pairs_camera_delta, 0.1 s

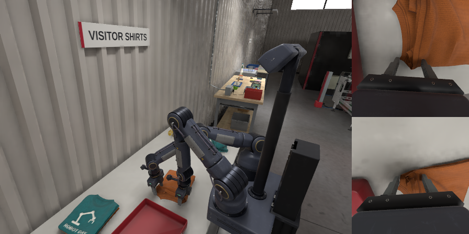R -108 440 1159, 11 86 49, 45 -49 75, 62. L 37 473 1097, -4 83 56, 45 -48 75, 60. Base. Camera 889, 4 -92 -39

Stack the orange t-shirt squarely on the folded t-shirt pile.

R: position x=+1 y=+2 z=+1 | L: position x=+1 y=+1 z=+1 | base forward=+0 left=+0 turn_left=+0.0
